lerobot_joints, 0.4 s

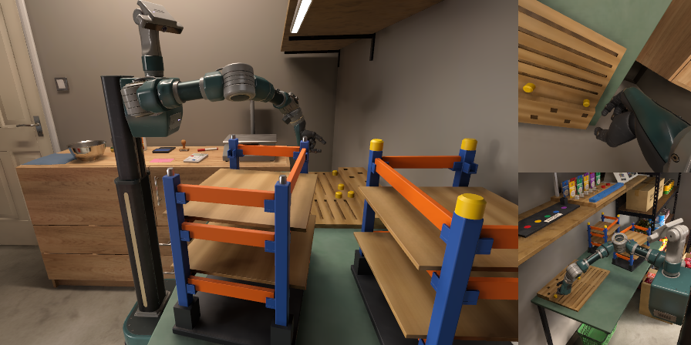R joints 99 10 -111 76 74 -57 -86, 696 51 133, 91 -13 -40, -34 33 -88, 14, tips 15 26 125, 15 67 126, 6 44 74, -10 40 66, -22 39 59. Torso joints 740. Base. Camera 510 -1112 400, -6 95 -31, 100 5 -2
{"j1.pos": 99.3, "j2.pos": 10.2, "j3.pos": -110.9, "j4.pos": 76.3, "j5.pos": 73.9, "j6.pos": -56.8, "j7.pos": -86.5, "grip.pos": 15, "thumb_x.pos": 15.2, "thumb_y.pos": 25.9, "thumb_z.pos": 124.6, "index_x.pos": 15.4, "index_y.pos": 67.0, "index_z.pos": 125.5, "middle_x.pos": 6.2, "middle_y.pos": 43.7, "middle_z.pos": 74.3, "ring_x.pos": -10.0, "ring_y.pos": 40.2, "ring_z.pos": 65.6, "little_x.pos": -21.6, "little_y.pos": 39.2, "little_z.pos": 59.3, "t1.pos": 740.3, "forward.pos": 0.0, "left.pos": 0.0, "turn_left.pos": 0.0}

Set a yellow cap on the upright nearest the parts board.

{"j1.pos": 95.8, "j2.pos": 8.8, "j3.pos": -105.6, "j4.pos": 66.0, "j5.pos": 83.4, "j6.pos": -59.1, "j7.pos": -86.9, "grip.pos": 15, "thumb_x.pos": 15.3, "thumb_y.pos": 26.0, "thumb_z.pos": 124.6, "index_x.pos": 15.1, "index_y.pos": 67.5, "index_z.pos": 125.6, "middle_x.pos": 6.1, "middle_y.pos": 43.5, "middle_z.pos": 74.4, "ring_x.pos": -10.1, "ring_y.pos": 40.6, "ring_z.pos": 65.5, "little_x.pos": -21.5, "little_y.pos": 39.5, "little_z.pos": 58.6, "t1.pos": 740.3, "forward.pos": -0.1, "left.pos": -0.1, "turn_left.pos": 0.0}
